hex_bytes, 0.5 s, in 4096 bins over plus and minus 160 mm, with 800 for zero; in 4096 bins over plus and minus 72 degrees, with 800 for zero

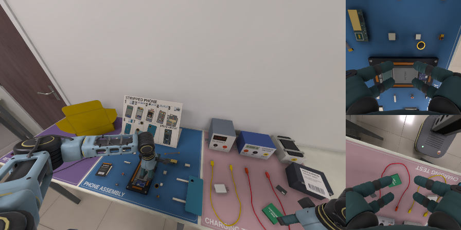R 389 515 68, 0 100 0, -100 0 -7, 35, tips 19 -26 110, 19 26 110, -19 26 111, -19 -26 110. L -109 590 301, 0 100 0, -24 0 -97, 32, tips 19 24 109, 19 -24 109, -19 -24 109, -19 24 109. Base. Camera 646, 0 61 80, 100 0 0

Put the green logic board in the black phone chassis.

8017F8803800800800AF1800800800800800800800800800800800800AD343F8B6800800800BC38007E87FA8008008008008008008007F4803800800800
